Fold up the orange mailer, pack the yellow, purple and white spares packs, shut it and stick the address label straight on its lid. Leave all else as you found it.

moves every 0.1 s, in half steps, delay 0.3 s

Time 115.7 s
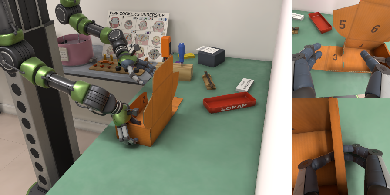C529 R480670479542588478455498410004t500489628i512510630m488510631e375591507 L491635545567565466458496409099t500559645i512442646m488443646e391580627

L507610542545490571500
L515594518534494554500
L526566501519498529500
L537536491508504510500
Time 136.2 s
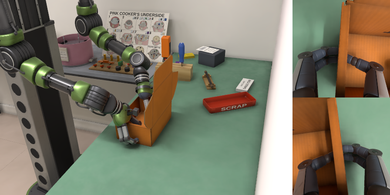C529 R480670479542588478456498410004t500488628i512509630m488510631e375591507 L502669527544587479459499409003t500509626i512488630m488488630e423591607

L500498500502498495500t500494497i500511493m500510494
L500496500502498495500t500495498
L500502500502498495500t500496499i500510494m500509495
L500512500t500497499m500508495
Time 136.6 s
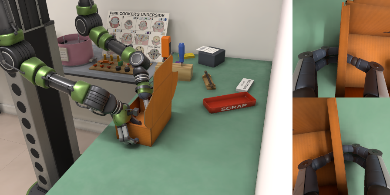C529 R480670479542588478456498410004t500488628i512509630m488510631e375591507 L502669527545587481459501409004t500509627i512488630m488488630e423591607

L500524500i500509495
L500532500i500508495m500507496
L500536500501500497500t500497499
Lt500495497i500505498m500505498
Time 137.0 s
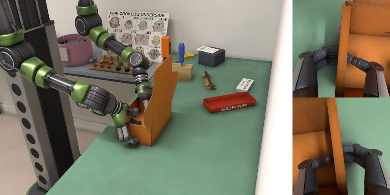C529 R480670479542588478456498410004t500488628i512509630m488510631e375591507 L502669527546587482460502408004t500510628i512489630m488489630e423590607

L498534501
hold
hold
R498516501t500505497i500495497m500494497 L498526501t500497499i500504499m500504499
